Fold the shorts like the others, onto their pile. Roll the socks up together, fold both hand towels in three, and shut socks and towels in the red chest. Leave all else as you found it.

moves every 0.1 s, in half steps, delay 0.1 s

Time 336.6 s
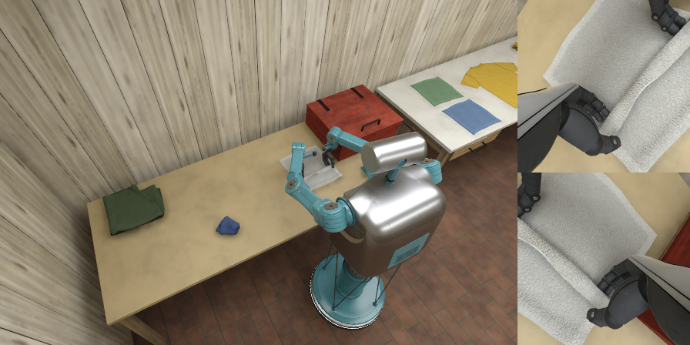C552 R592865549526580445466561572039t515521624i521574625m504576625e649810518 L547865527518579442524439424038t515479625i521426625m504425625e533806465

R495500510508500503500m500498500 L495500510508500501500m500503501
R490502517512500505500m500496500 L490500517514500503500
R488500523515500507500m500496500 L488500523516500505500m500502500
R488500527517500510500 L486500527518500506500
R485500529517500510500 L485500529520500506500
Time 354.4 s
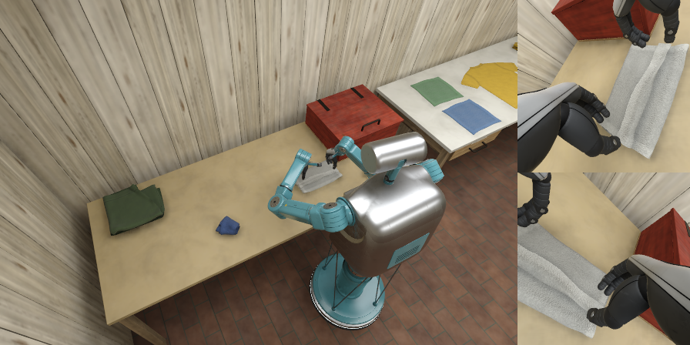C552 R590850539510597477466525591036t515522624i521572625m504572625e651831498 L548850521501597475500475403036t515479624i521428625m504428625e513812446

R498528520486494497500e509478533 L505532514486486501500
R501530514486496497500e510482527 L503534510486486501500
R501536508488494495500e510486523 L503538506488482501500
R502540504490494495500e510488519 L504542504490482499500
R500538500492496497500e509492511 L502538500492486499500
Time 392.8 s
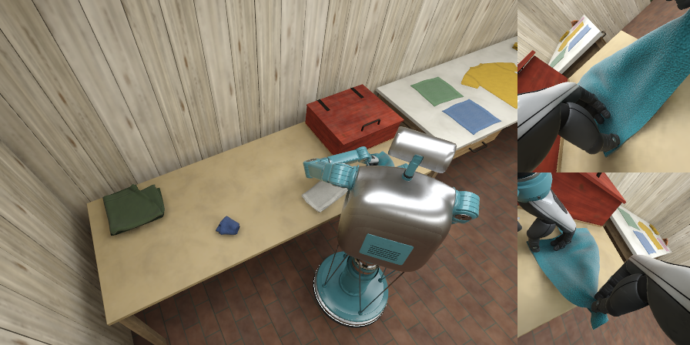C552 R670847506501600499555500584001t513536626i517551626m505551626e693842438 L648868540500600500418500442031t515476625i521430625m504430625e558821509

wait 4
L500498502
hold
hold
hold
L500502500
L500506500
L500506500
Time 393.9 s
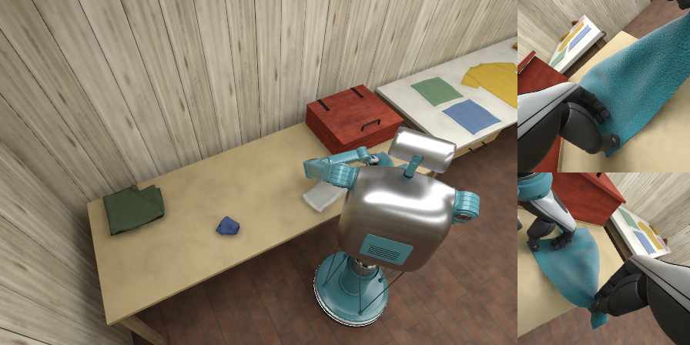C552 R670847506501600499555500584001t513536626i517551626m505551626e693842438 L648868541500600500418500442031t515476625i521430625m504430625e558821509

L500506500
L500506500
L500506500
L500506500
L500506500
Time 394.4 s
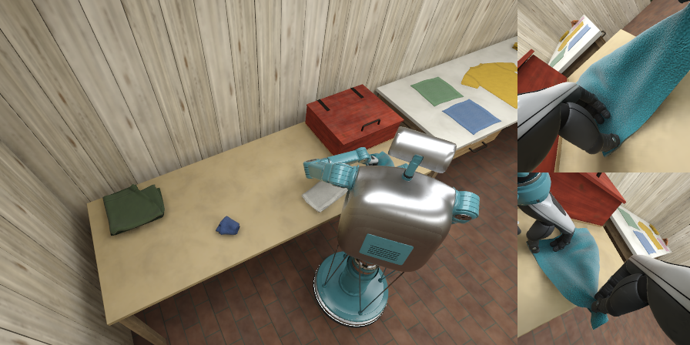C552 R670847506501600499555500584001t513536626i517551626m505551626e693842438 L648869541500600500418500442031t515476625i521430625m504430625e558821508

L500506500
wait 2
Lt500500499
Lm499499500
Lm499499501
hold
L500506500t500497500i500504500m500504500
L502506502m500505500
L504506502i500504500m500505500
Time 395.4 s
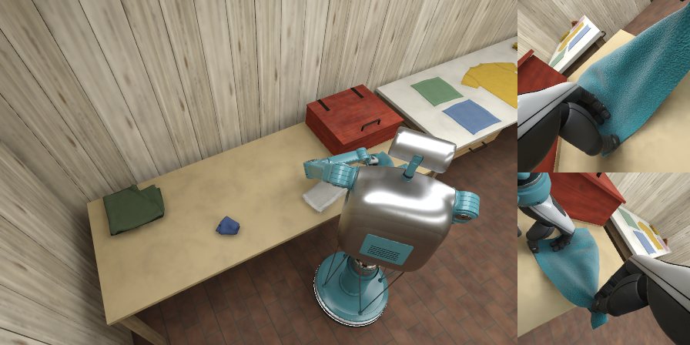C552 R670847505501600499555500584001t513536626i517551626m505551626e693842438 L649870541500600500418500442028t515475624i521432625m504432625e558821508

L504506502t500497500i500504500m500505500
L504506502i500504500m500505500
L504506502t500497500i500504500m500505500
L504506502t500496500i500504500m500505500
L504506502i500504500m500505500
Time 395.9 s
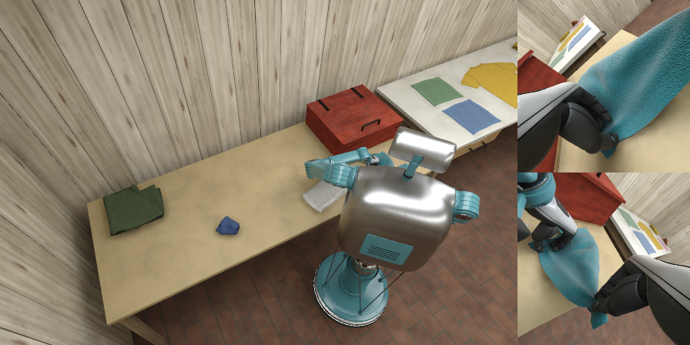C552 R670847505501600499555500584001t513536626i517551626m505551626e693842438 L650870542500600500418500442018t515472624i521439625m504440625e560821509

L502506502t500496500i500504500m500505500
L502506502t500496500i500504500m500505500
L504508502t500496500i500504500m500505500
L504506502t500496500i500504500m500505500
L502506502t500496500i500504500m500505500
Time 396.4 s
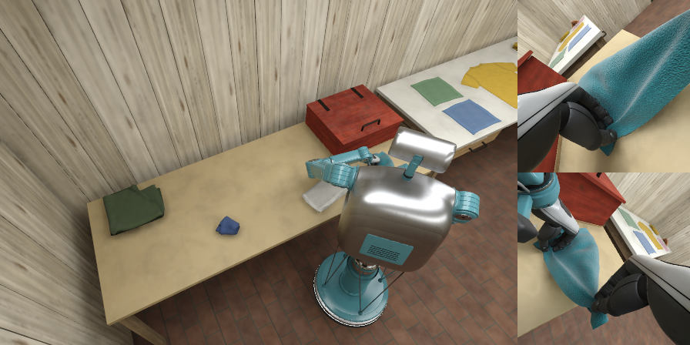C552 R670847505501600499555500584001t513536626i517551626m505551626e693842438 L651870543500600500418500442007t515468624i521445625m504447625e561821509

Lt500495500i500504500m500505500
Lt500494500i500504500
Lt500498500i500505500
L498508500t501495499i500503499
Lt501488497i500506498m501505498
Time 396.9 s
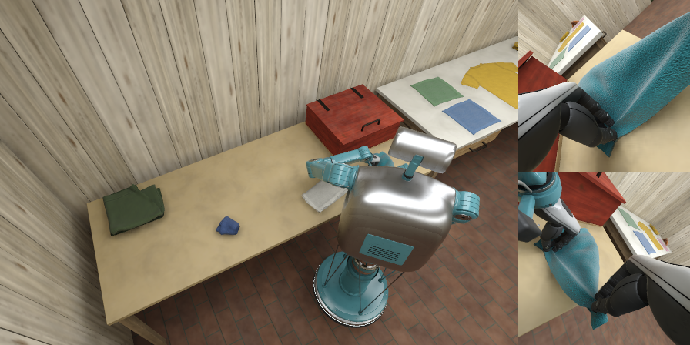C552 R670847505501600499555500584001t513536626i517551626m505551626e693842438 L652869543500600500418500443002t515467625i521450626m504451626e562821509

Lt502480494i499509496m501507497
Lt502475492i499511495m501508496
hold
L498506500500500500500t502475491i499511495
R502500502 L498500500t502475491i498512495
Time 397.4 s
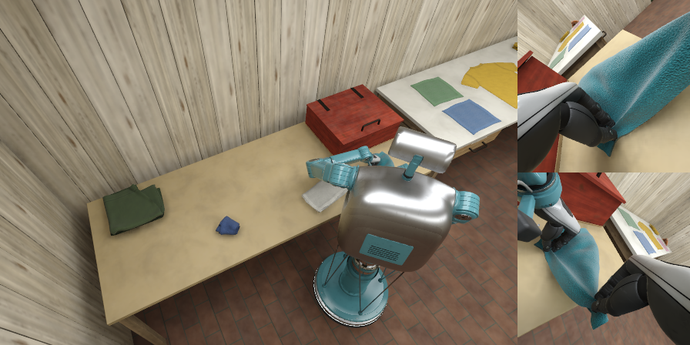C552 R670847505501600499555500584001t513536626i517551626m505551626e693842438 L652869543500600500418500443000t515466626i522451625m504452626e562821509

R502500502500502500500 L496492502500502500500
R504498502502504500500 L496482504500504498500
R506498503502504500500 L496472504502506498500
R508496503502504498500 L496464504502506498500
R510494505502506498500e490500499 L496458504500506498500
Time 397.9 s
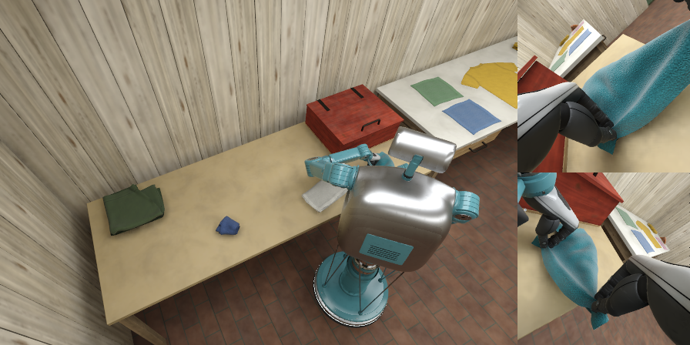C552 R671847506501600500557499582001t513536626i517551626m505551626e693842438 L651865544501600501416501445000t514466625i518451625m504452626e560820510

R510492505502508498500e484502499 L496452504500508496500
R510490505504508498500e484502499 L493446505502508496500
R512488505504510496500e486500501 L493444505502508498500
R515486507504510496500e484498503 L495442506502510498500
R515484507504510496500e482498502 L496444504500510496500
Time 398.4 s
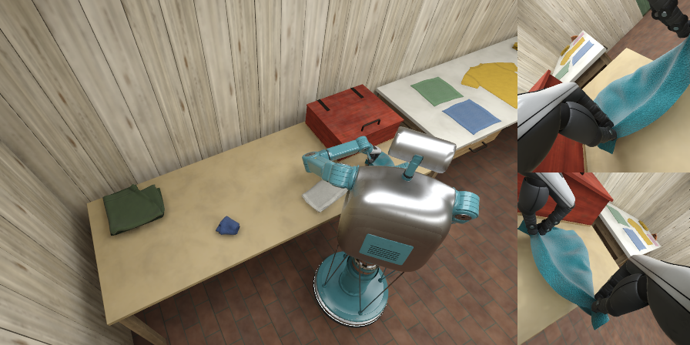C552 R674845507502600503562496578001t513536626i517551626m505551626e689842438 L650853545504600503413504451000t514466625i518451625m504452626e557814514

R513482507506506497500e493498505 L496446504503506494500
R515478507509498495500e523498510 L494448503507498491500
R517474510513492491500e535498509 L494450501509490487500
R517468512515490489500e526498504 L496450500509484485500
R517462514515488489500 L496452500511484485500
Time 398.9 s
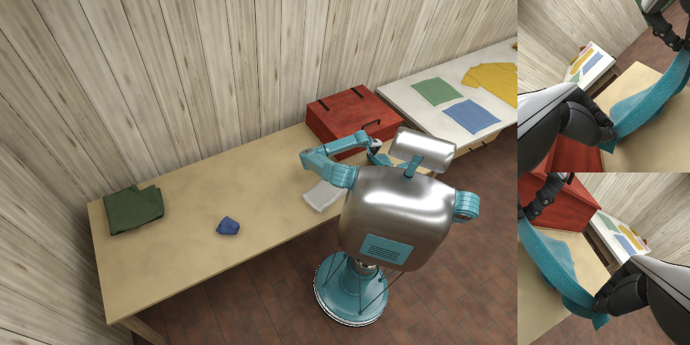C552 R679839510507599510563487576001t513536626i517551626m505551626e691841440 L649838546511599507413513452000t514466625i518451625m504452626e553810516

R517456516517488489500 L496454500511484485500
R519452516517488491500 L496456500511484487500
R518448518515488489500 L496456500511484487500
R517446518515488489500 L496454500511484485500
R517446518517488489500 L496454500511482485500
